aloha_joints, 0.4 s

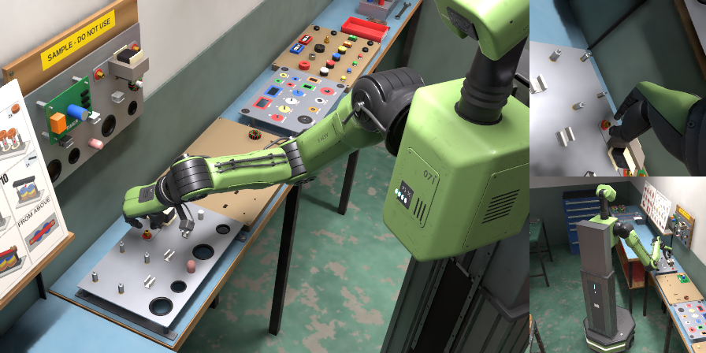R joints 0 36 115 -92 28, 433 -418 57, -18 -33 -93, 88 -48 0, 6, tips 15 31 125, 16 62 126, 7 43 75, -10 40 66. Torso joints 721. Base. Camera 717 537 1011, -39 -67 -63, -89 45 8
[0.002, 0.637, 2.006, -1.614, 0.497, 0.06, 0.015, 0.031, 0.125, 0.016, 0.062, 0.126, 0.007, 0.043, 0.075, -0.010, 0.040, 0.066, 0.721, 0.000, 0.000, 0.000]

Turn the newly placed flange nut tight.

[-0.046, 0.645, 1.978, -1.529, 0.514, 0.06, 0.015, 0.032, 0.124, 0.016, 0.061, 0.125, 0.007, 0.043, 0.075, -0.010, 0.040, 0.066, 0.721, 0.000, 0.000, 0.000]
